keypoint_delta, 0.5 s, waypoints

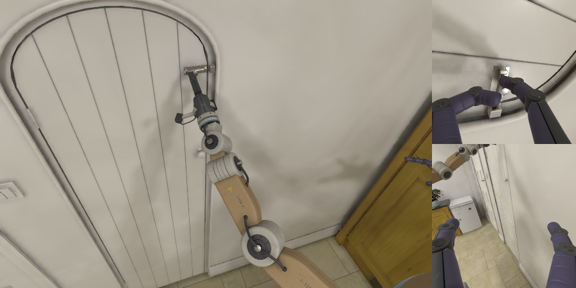R 771 731 639, -99 10 9, 11 21 97, 126, tips 0 -74 146, 0 74 147. L -58 422 721, -34 -35 87, -11 -90 -41, 0, tips 0 1 146, 0 -11 108. Camera 2100, 3 70 72, 100 -4 0

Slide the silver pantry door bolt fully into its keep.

R500500500 L512501505504498500504498500t500499499i500500500
